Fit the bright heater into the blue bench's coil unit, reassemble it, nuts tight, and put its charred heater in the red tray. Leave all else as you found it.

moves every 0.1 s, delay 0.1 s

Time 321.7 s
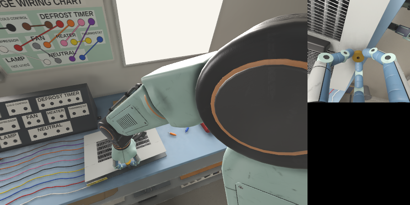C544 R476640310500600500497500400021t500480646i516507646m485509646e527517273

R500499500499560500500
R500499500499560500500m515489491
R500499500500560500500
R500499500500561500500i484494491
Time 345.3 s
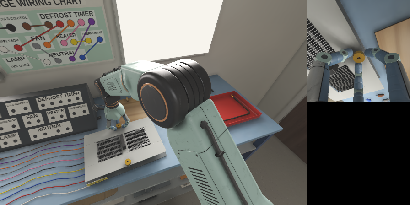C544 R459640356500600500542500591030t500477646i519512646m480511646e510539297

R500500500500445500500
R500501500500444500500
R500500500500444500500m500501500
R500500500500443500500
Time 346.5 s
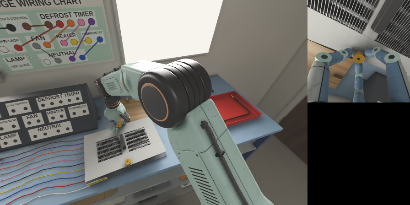C544 R459640356500600500418500443030t500477646i520511646m480512646e511539297

R500500500501443500500
R499500500501444500500
R499500500500444500500
R500500500500443500500
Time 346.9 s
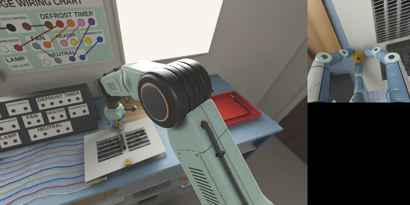C544 R459640356500600500478500403030t500477646i520511646m480512646e511539297

R501500500501444500500
R500500500501445500500
R500500500500461500500
R500500500500483500500
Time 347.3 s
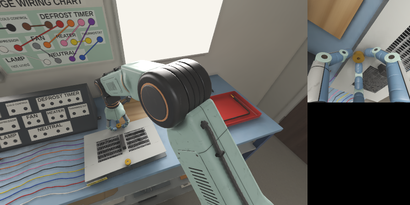C544 R459640356500600500549500413030t500477646i520511646m480512646e511539297

hold
hold
R500500500500501500500t500504500i497498500m503498500
R500500500500503500500
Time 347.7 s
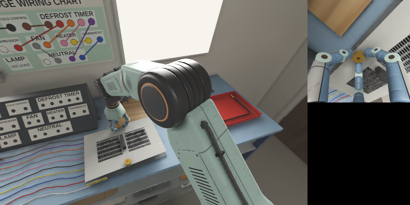C544 R459640356500600500552500415029t500478646i520511646m480511646e511539297

R500500500500508500500t500504500i496498500
R500500500500516500500t500499500i496498500m503498500
R500500500500534500500t500499500i496498500m503498500
R500500500500551500500i500501500m503498501
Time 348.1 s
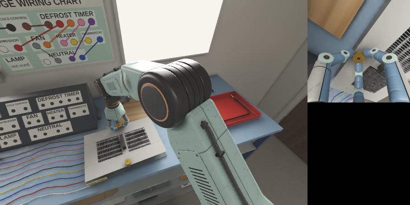C544 R459640356500600500526500403023t500479647i517509647m483510646e511539297

R500500500499558500500t500503499i496499498m502499499
R500500500499560500500t500508497i490495495m509494495
R500500501500560500500t500513495i484491492m515490491
R500500500500559500500t500513494i483491491m516490490
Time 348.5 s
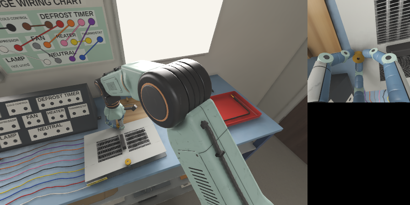C544 R459640356500600500442500418020t500481646i515508646m485510646e511539297

R500500500499560500500m515490491
R500500500499560500500i484493491
R500500500500560500500i483494491m514489491
R500500500500561500500
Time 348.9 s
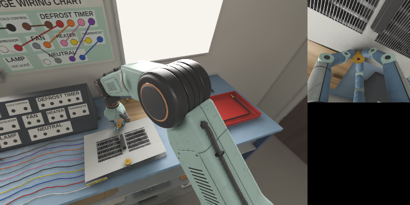C544 R459640356500600500400500504019t500482646i515507646m486511646e510539297

R500500500499560500500
R500500500499559500500
R501500500500560500500i483495491m514488491
R501500500500559500500
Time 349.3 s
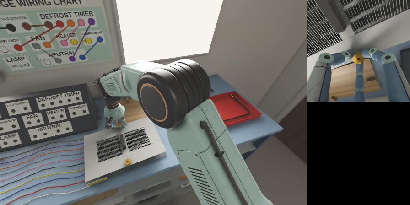C544 R459641356500600500431500573019t500482646i515507646m485511646e510539297

R501500500500561500500
R501500500499560500500
R501500500499560501500
R501500500500560500500i482495491
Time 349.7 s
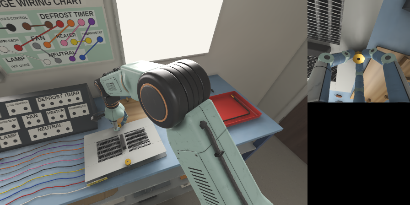C544 R459641356500600500514500599019t500482646i515507646m485510646e511539297

R501500499500560500500
R501500499500559500500
R501500499499560500500
R501500499499559500500i481496491m513488492
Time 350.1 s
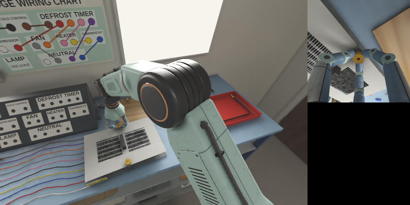C544 R459641356500600500586500552019t500482646i515508646m485510646e510539297

R501500499500560500500
R500500499500560500500
R500500499499559500500
R500500499499556500500
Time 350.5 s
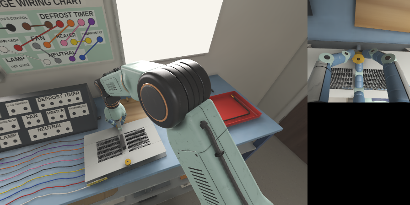C544 R459641356500600500594500466019t500482646i514508646m485510646e510539297

R500500499500535500500
R500500498500512500500
R499500499500502500500
R499500499
